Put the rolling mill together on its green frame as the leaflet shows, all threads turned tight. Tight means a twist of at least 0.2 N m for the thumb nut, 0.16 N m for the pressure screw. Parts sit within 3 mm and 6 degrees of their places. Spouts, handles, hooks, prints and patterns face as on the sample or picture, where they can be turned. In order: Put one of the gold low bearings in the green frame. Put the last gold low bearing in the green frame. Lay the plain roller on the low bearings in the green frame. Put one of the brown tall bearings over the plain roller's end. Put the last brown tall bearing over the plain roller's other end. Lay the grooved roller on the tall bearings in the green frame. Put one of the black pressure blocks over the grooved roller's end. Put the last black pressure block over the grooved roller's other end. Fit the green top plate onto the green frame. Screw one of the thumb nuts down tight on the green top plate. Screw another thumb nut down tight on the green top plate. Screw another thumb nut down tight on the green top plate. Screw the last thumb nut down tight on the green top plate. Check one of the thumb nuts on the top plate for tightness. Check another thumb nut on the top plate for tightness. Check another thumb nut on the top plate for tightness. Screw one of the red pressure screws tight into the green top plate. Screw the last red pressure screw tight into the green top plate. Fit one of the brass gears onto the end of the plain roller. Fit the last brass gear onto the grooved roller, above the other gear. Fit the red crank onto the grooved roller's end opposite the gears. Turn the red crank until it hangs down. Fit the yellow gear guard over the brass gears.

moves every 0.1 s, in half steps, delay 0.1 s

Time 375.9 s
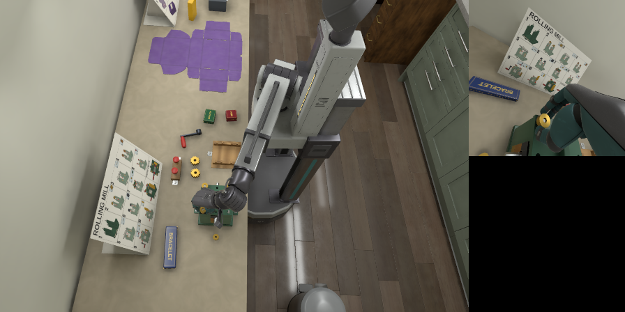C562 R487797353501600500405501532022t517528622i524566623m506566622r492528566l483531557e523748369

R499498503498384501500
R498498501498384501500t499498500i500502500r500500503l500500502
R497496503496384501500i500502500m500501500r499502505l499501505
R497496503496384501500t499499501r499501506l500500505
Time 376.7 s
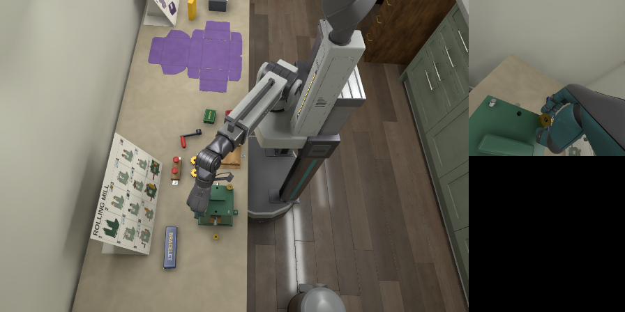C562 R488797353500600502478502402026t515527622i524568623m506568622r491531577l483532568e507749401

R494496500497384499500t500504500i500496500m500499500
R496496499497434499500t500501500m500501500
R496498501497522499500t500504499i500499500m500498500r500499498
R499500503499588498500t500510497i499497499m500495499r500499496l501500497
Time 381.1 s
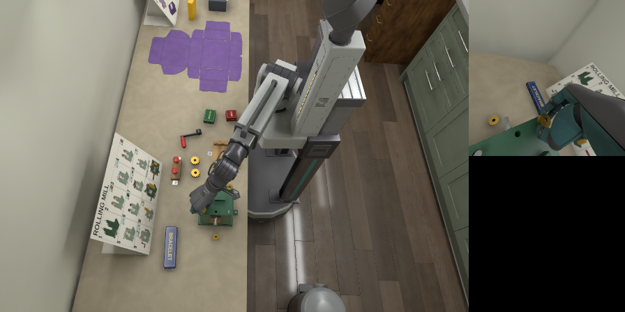C562 R487797353501600500413501451017t515531622i524563623m506565623r492528567l483530558e519749394

R497500503502614499500l500501499
R497500503502614499500
R495500504502614499500t500507498i499496499m500496499r500500499
R497500505502614499500t500501500i500501500m500501500r500500501l500499501
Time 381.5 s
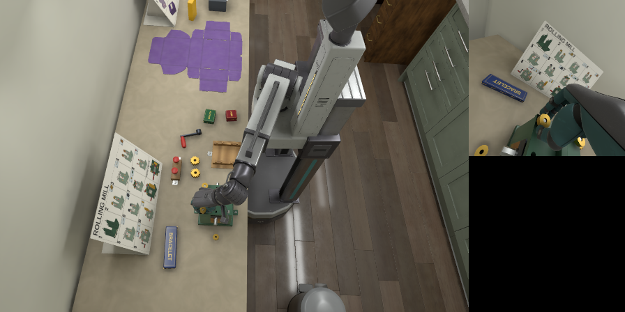C562 R487797353500600499405500532018t516531622i524562623m507564623r492529565l483531557e524749375

R497500505502564499500t500500499
R497500503502476499500i500501500m500501500
R499500503500412500500t501500500i500501500m500501500
R499500503500388500500i500502500m500502500
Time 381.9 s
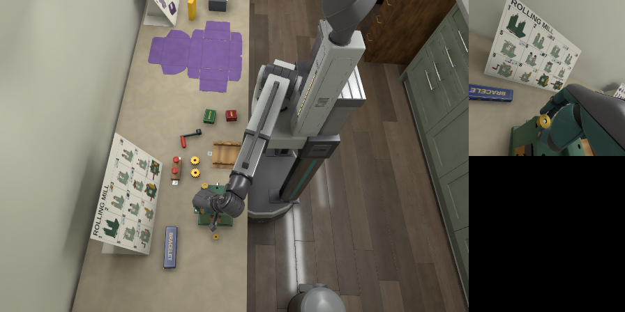C562 R487797353500600500413500550021t516528622i524564623m507565623r492529566l483530557e521749364

R499498503500384500500t499496500i500505500m500505500r500500501
R499498503498382501500i500505500r500500503l500501506
R499498503496382501500l500500505
R499498503496384499500t499499500r499502506l500501509
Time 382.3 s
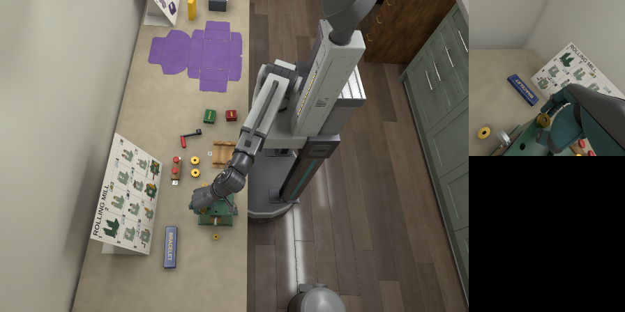C562 R487797353501600501405501469030t516525622i524569623m507570623r492529568l483530560e523749385

R498496501496386499500i499500500r499502506l500501505
R496494501496384501500t500501500r499502506l500501504
R494494502496384501500t500505500i500497500m500496500r500501504l500502505
R496496501496384499500t500506500i500495500m500494500
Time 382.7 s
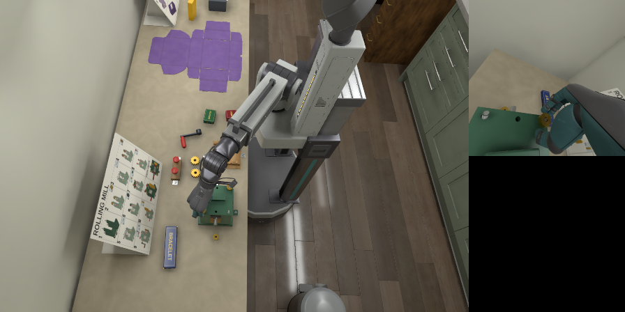C562 R487797353500600502459502409030t515525622i524570623m507570623r491531576l482531567e511749399

R496496501496386499500t500505500
R496496501497386499500t500505500i500495500m500499500
R496496501497434499500t500503499i500499500m500497499l500500501
R496498501497522497500t500507497i499497499m499495498r500499497l501499498
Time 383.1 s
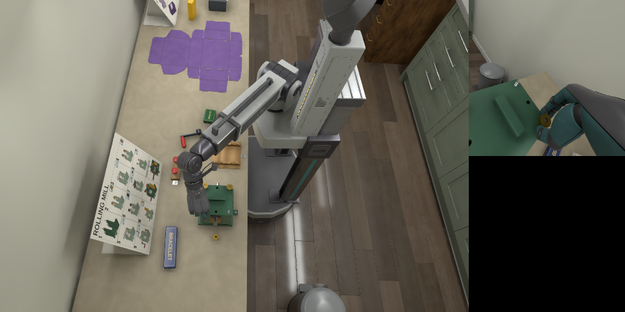C562 R487797353499600501536502407021t516530623i524565623m507566623r491531578l482533570e492749397

R499498503497588499500t500513495i499495498m499493497r500499496l501499496
R499498503500610500500r500499496l502499496
R498498501498614501500t501512496i499494498m500492497r500499496l502499496
R496498501498614501500r500499496l501499496
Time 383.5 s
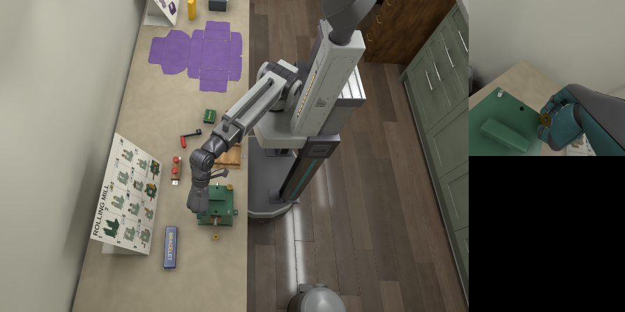C562 R487797353501600502478502403018t515532621i524564622m506566623r492530575l483531566e502749401

R496498501499614503500i499494499r500499496l501499496
R496498501501614502500r500499496l501499496
R496498501501616502500r500499496
R496498501501616502500
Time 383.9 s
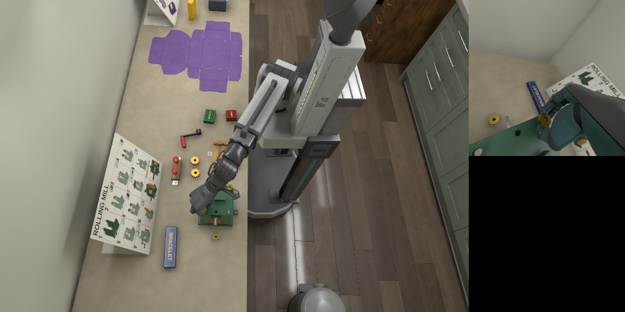C562 R487797353501600500413501451018t516532621i524564623m507565623r492529570l484530560e519749395

R496498501501614502500r500499496l500501499
R495498504500614500500
R495498504500614500500t500506498i499497499m500496499r500500498
R497500503502614499500t500501500i500501500m500501500r500501502l500499501
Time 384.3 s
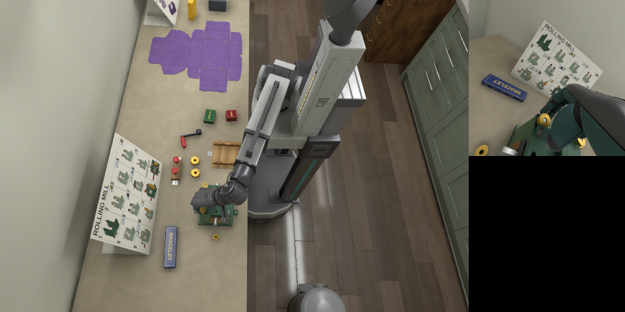C562 R487797353500600499405500532018t516531622i524563622m507564622r492528567l484530558e524749375

R497500503502564499500t500501500
R497500503502476499500t501501500i500501500m500502500r500500501
R497500503501410497500t501500499i500502500
R499498503499388498500m500502500
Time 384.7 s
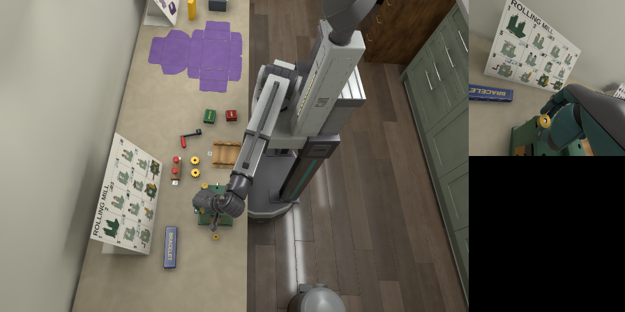C562 R487797353500600500413500550022t516529622i524565622m507566623r492528569l484529559e521749364

R499498503498384501500t499498499i500503500m500503500
R499500503498384501500i500501500
R499500503498384501500t500498500i500501500r500501502l500500502
R498498501497384499500i500501500m500501500r500501503l499502505
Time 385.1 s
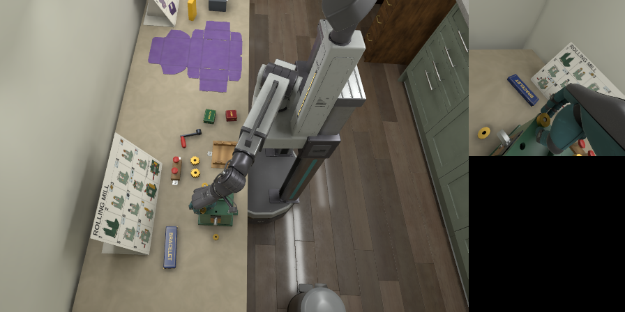C562 R487797353501600501405501470026t515527621i524567622m507569623r492528569l484529559e523749385

R496496501496384499500t500499500i500502500l499501506
R496496501496384499500r499501503
R496496501496384499500r499501503l500501502
R496496501496386499500t500499501r499501503l500501502
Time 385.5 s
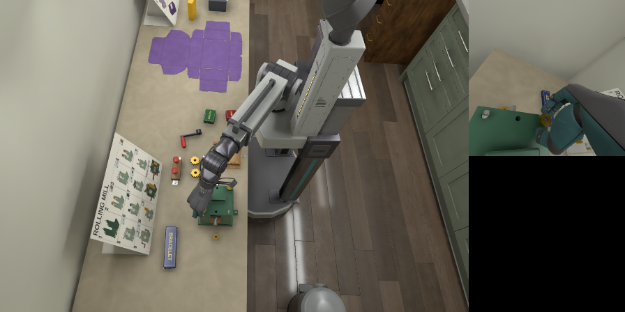C562 R488798353500600502459502409028t515526621i524569622m507570623r492530573l482530565e511749399

R494494502496386499500t500502501m500497501r500501504l500502506
R496496501495384497500t500504500i500496500m500496500r500501503
R496496499495410497500t500505500i500493500m500495500
R496496499497454497500t499505500i500496501m500495500
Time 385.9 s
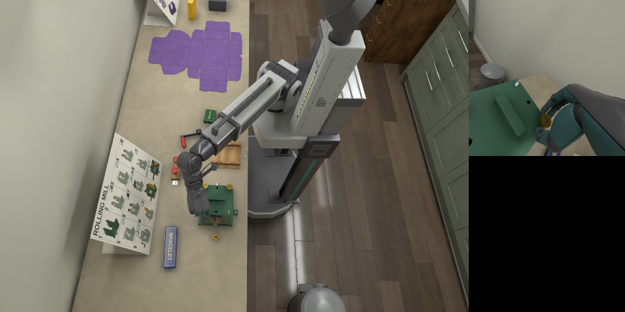C562 R487797353499600501538501408024t516528622i524567623m507567623r491531578l482532570e492749397

Rt499499500i500498500
Rt500502499i500501500m500498499
Rt500508497i499498499m499496498r500499497l501500498
Rt501512496i499496499m499495497r500499496l501499496
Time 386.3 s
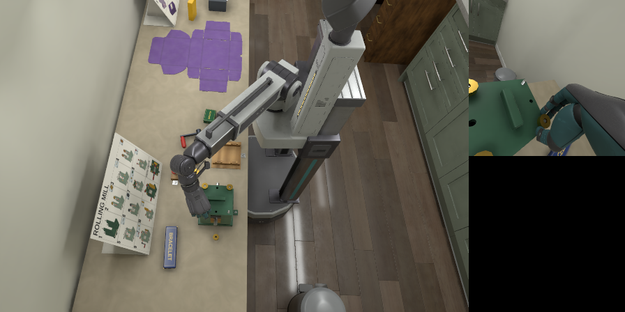C562 R487797353500600500549500413021t515529622i524565623m507565623r491531579l482532570e487749394

Rt501513496i499495499m499494497r500499496
R496498501500502500500t502517494i499493498m500491496r500499496l501499496
R498498501500534500500t502520493i499491498m500490496r500499496l501500496
R501498502500574500500t502521492m500490496r500499496l501500496
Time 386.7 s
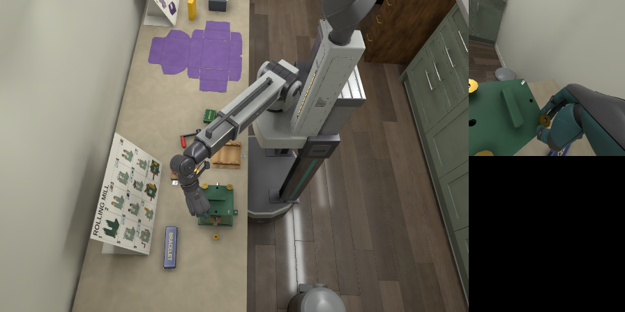C562 R487797353501600501546500411018t516531621i523564622m506564622r491530574l483531565e487749394

R501498502500598500500t502522492i499490498m499489496r500499496l501500496
R501498502500602500500t503525490i498490497m499487495r500499496l501500496
R500498500498570501500t504527488i498488496m499485493r500499496l501500496
R498498501499530503500t505528487i498488496m500483493r500499496l500500497
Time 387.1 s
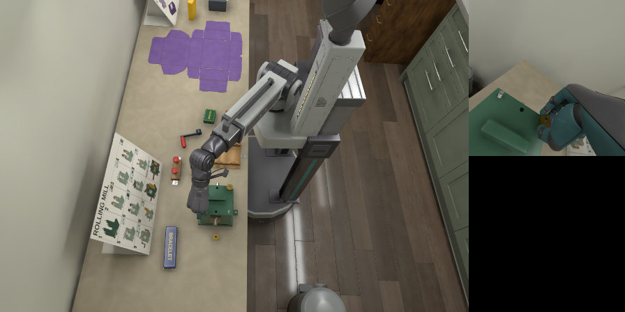C562 R488797353501600501481501402016t514532621i523562622m505565623r492529570l484531560e502749401

Rt505526488i498490497m500484493r500500496
Rr500500496
Rt505527487i498489497m499483493
R496498501498512501500r500500497
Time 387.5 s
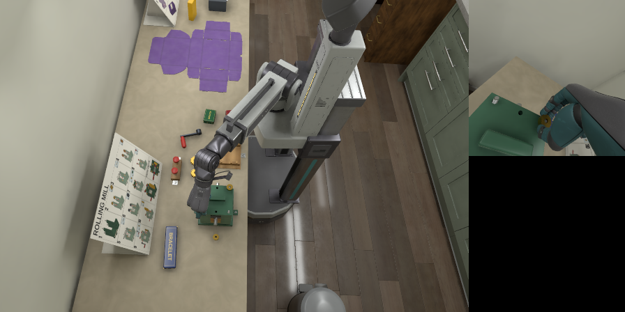C562 R488797353500600500475500403016t515532621i523562622m506565623r492528566l483531557e505749401

R496498501500528500500m499483492
R496498501500536500500
R496498501500538500500
R496498501500526500500
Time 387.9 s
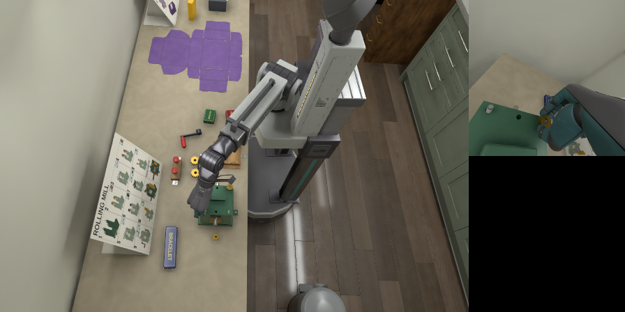C562 R488797353500600500457500410016t514532621i524561622m506565623r492528565l483531556e509749401

R496498501500512500500
hold
hold
R495498504500514500500
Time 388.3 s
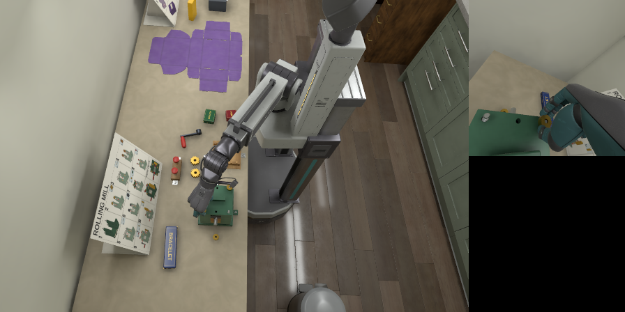C562 R488797353500600500449500414016t513532621i524561622m506565623r492528565l483531556e512749400

R495500504500530500500t507528487i498490497r500501498
R494500502500538500500
R494498502500538500500
R495498504500524500500
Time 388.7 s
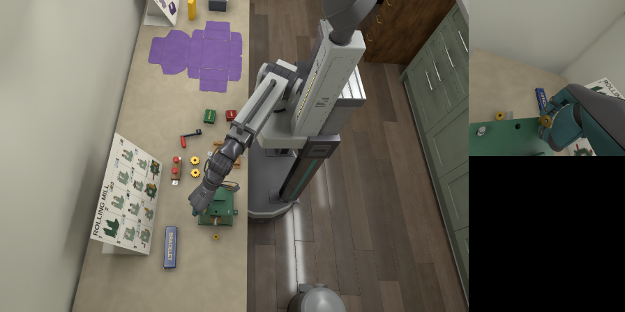C562 R488797352500600500433500426016t513532621i524560622m507565623r492529564l483531556e515749398

hold
Rt510528486i498491497m499481491
hold
Rt508522491i498493498m498485494
R495498504t502508498i499498500m498495499r500500499
R495498504502502499500t499500500i500500501m499500500r500500501l501500500
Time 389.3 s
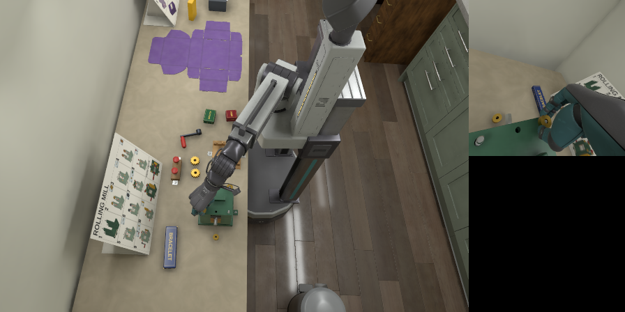C562 R488797352500600499428500431016t513532621i523560622m507565623r492529564l483531556e517749397

R495498504t499500500m500501500r499500500l500500499
R497496503t500500499i500500499r500500499l499500500
R497490503t500500499i500503500m500501499r500500499l500500501
R497480503t500498499i500503499m500503499l500500501
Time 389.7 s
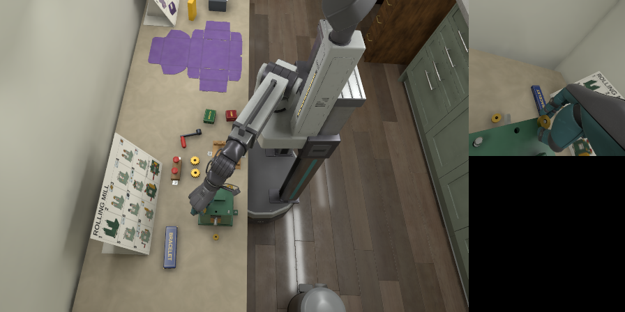C562 R487796353500600500427500431021t512529622i524562623m507567623r492529564l482531556e517749397

R499472503t501493500i500508500m500505500r500500503l501500504
R499468503t502494500l500500505
R499478503t502497501i500505500m499501500r499501509l500500506
Ri500501500l500501509
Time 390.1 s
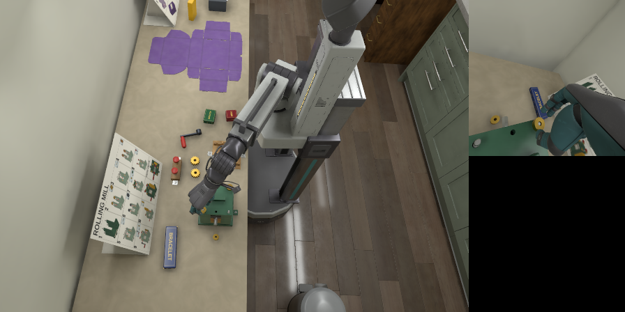C562 R487791353500600500427500431032t514524621i524570623m507572623r492529568l483531560e517745396

Rr500501504l500501506
Rt501501500r500501503l499502504
Rr500501503l500500502
Rt500497501i499505501m500497499
Rt500486502i497516500m499488495l501499502
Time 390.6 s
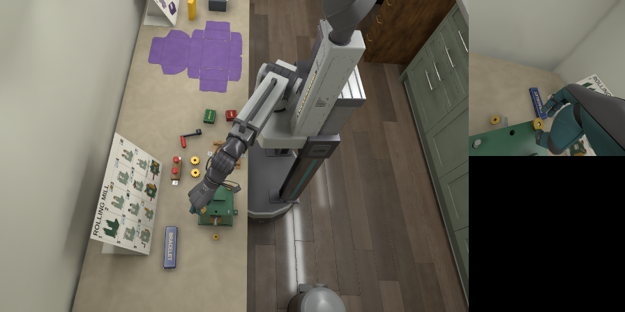C562 R488790353500600500427500431032t515524622i524571623m506571623r492530576l482532567e517744396

Rt500475502i496526498m499475481l500500502
Rt501475500i496526496m500471470r500500501l500501502
Rt500479498i494517496m501482474l500501502
Rm501491484
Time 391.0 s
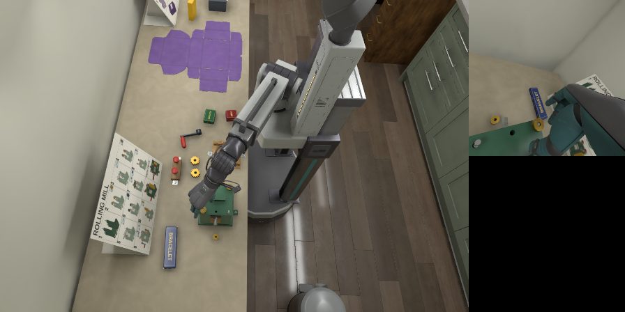C562 R488790353500600500427500431054t515502624i520596621m505546605r492531578l482532569e517744396

Rm501496492
hold
R498498501t501501500i500499501m500499498
R503490495503502503500t501505500i500495502
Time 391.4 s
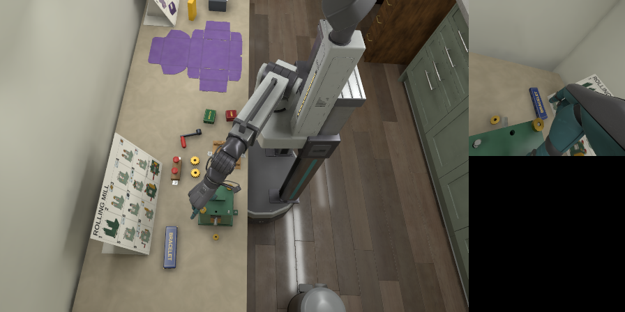C562 R488790353500600500427500431065t515490622i516603619m506536588r492531578l482532570e517744396

R510482486506502506500t500509500i499492502
R525484467509504510500t500510500i500491503
R536494448514508512500t500511500i500490502
R545520437518510515500t500511500i500492502
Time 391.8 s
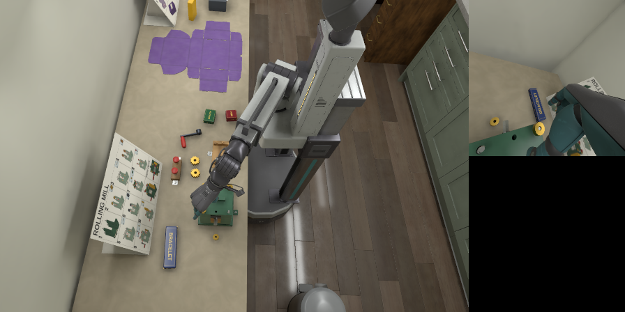C562 R490788349496600505426500433052t515499622i515595621m506536587r492531578l482532570e521742391

R545546437520510517500t500510499i500491501
R539570445520510517500t500509500i500491501
R530584456520510515500t500507500i500494501
R520592472520510515500t500505500i500494500
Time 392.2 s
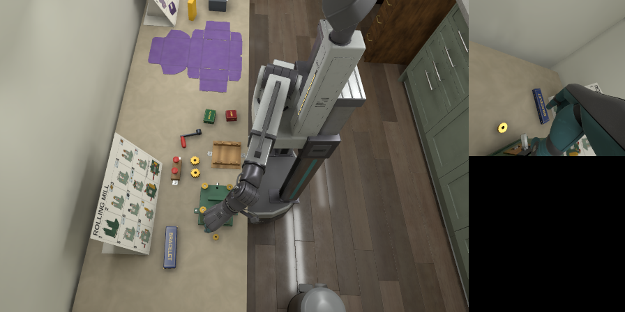C562 R499797336485597520421500439034t515511622i515584623m506536587r492531578l482532570e533749371

R511598484520510515500t500499500i500497500
R504596494519508513500t500504499i500487499m500499497r500500497l501500499
R499590503518508511500t500497500i499500500m500501500r500501500l500500501
R496568506514506510500t500501500m500500501
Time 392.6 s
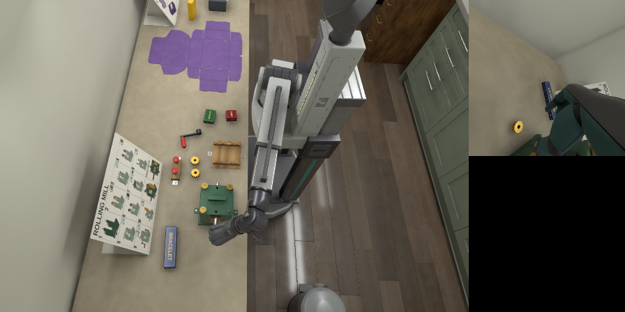C562 R502817332477591535417500444026t515515622i516576623m506536586r492531578l482532570e540768358

R496544506511504507500t500501500i500505500
R497520505
hold
hold
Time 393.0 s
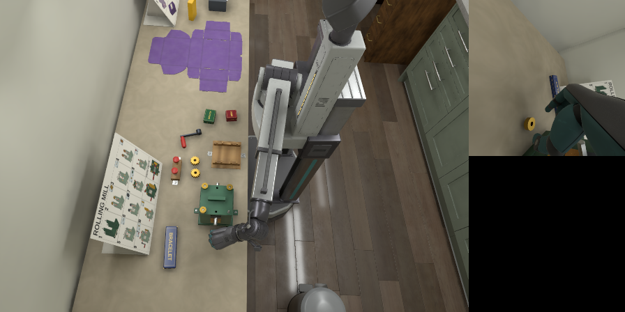C562 R501827333474586543415500447025t515517622i515578623m506536587r492532579l482532571e541778354

hold
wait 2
R497508503
R495520504500502500500t500502500i500498500
R494534506t500501500
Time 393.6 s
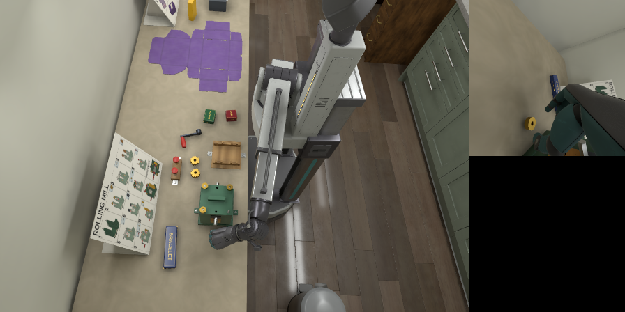C562 R501828333474587543415501447025t515517622i515578623m506536587r492532579l482532571e541779354

R494540508t500505500i500494500m500500499r500499498l501500499
R494532508t499500500i500499500r500499499l500501500
R496518506t500503500i500498500
R497508503t500506499i500494499m500500499r500500499l501500500
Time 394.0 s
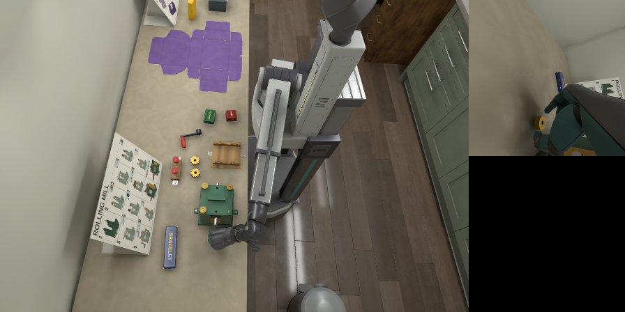C562 R501835335474586543415500448020t515520622i516574623m506536587r492531578l482532570e540785355

Rt500500501i499500500m500500501r499500500l501500501
Rt500501500i500499500m500500501
Rt500505499i500495500m500499498r500499498l500500499
Rt500503500i500499500m500501500r500500499l500501500
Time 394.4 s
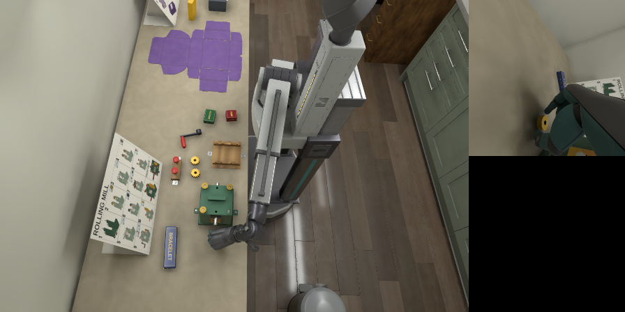C562 R500837335474586543415500448017t515522622i515572623m506536587r491531578l482532571e540786355

Rt500504500i500498500m500501500
Rt500503501i500498500r500500501l501500501
Rt500504500
Rt500504500i500497500
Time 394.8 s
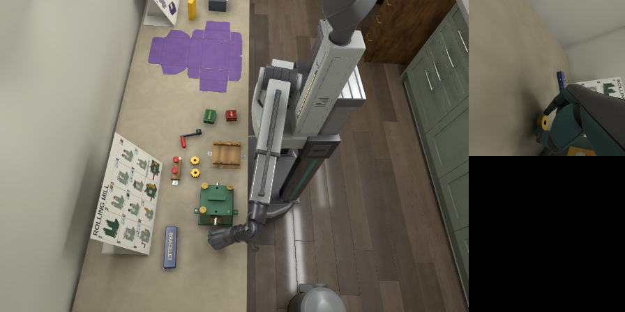C562 R500836335474586543415500448010t515527622i515568623m506537586r491531578l482532570e540786355

Rt500505500i500497500
Rt500501500i500497500
Rt500503499i500497500r500500499
Rt501510496i501490498m500498497r500499497l501500498
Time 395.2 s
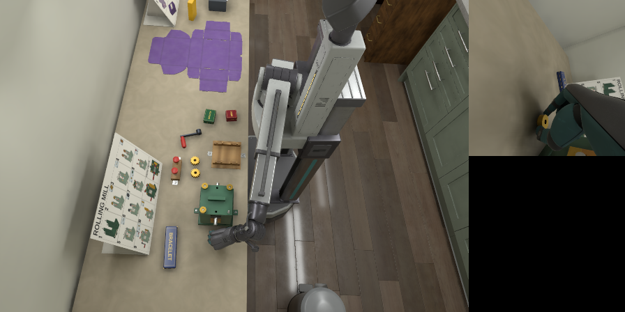C562 R500836335474586543415500448007t515529622i515566623m506537586r491531579l482532570e540786355

Rt502517494i503484496m500498496r500499496l502499496
Rt502517494i503483496m500498496r500499496
R499496503m500498496r500499496l502499496
R499492503t502517494m500498496r500499496l501499496
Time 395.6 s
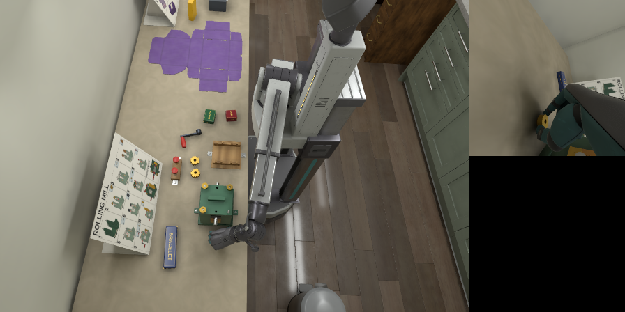C562 R500836335474586543415500448004t515531621i516565623m506535582r492530575l483531566e540786355

R499482503m500499496r500499496l501499496
R496470501m500499496r500499496l501499496
R496466501i502483496m501499496r500499496l501500497
R499470503m501499496r500499496l501500498
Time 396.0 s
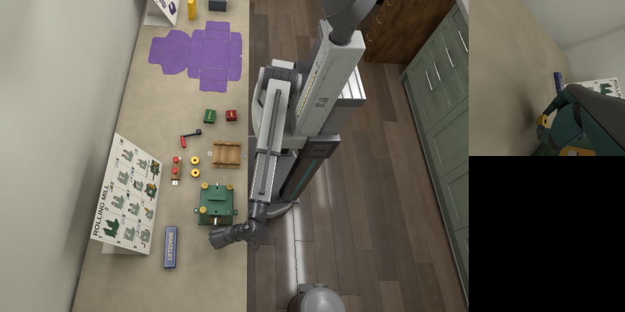C562 R500832335474587543415500448003t515531622i516565623m506533577r492529571l484530561e540783355

R499482503m500499496r500499496l500501498
hold
R498496501i501485496m500500497r500500496l500501499
hold
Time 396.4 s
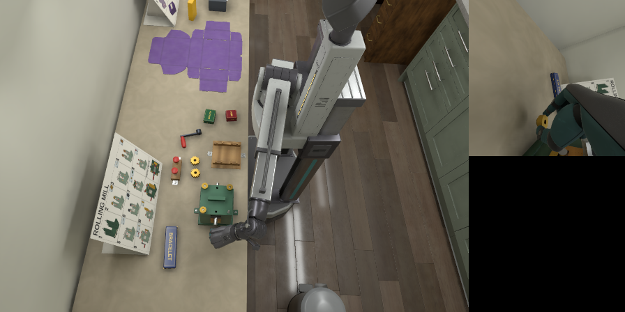C562 R500829335474586543415501448002t515530622i516563622m507532573r492528567l483530558e540780355

hold
Rm500500498r500501497l500500499
R498498501
R497492490
R496484474
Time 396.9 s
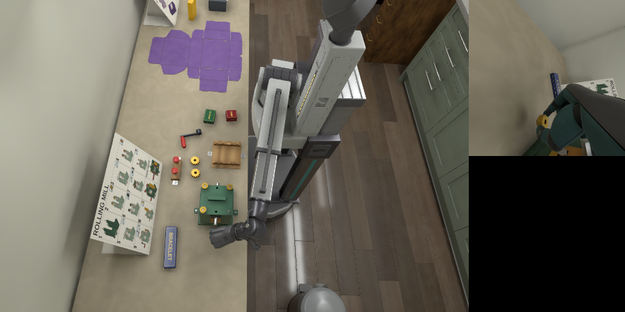C562 R500829335474586543415500448003t515530622i515564622m507532570r492529564l483531556e540780355

R493480447
R492484425
R490494406
R488504401498500501500
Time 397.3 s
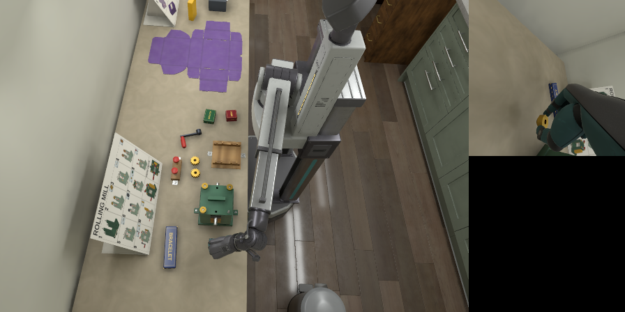C562 R499826322474586543415501448003t515530622i515564622m507532570r492529564l483531556e539777345

R490516404
R492524416
R493526441
R495524466
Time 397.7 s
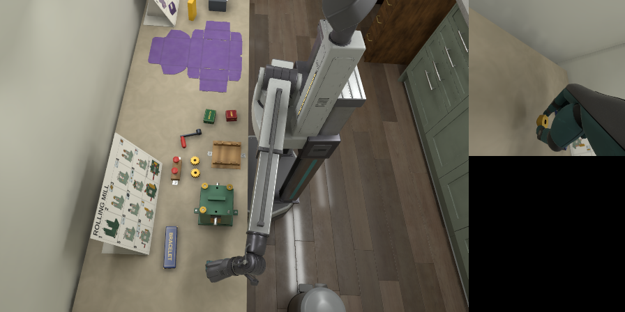C562 R497830302474586543414500448003t515530622i515564622m507532570r492529564l483531556e537780324

R498514486
hold
hold
hold
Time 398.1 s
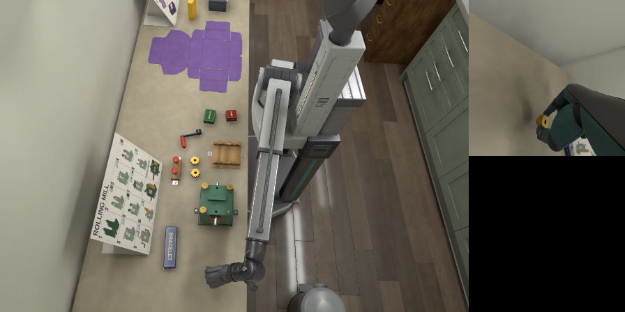C562 R497832299474587543415500448003t515530622i515564622m507532570r492529564l483531556e537783320

hold
R499502503
R501506502
R502510499501500502500
R502514499
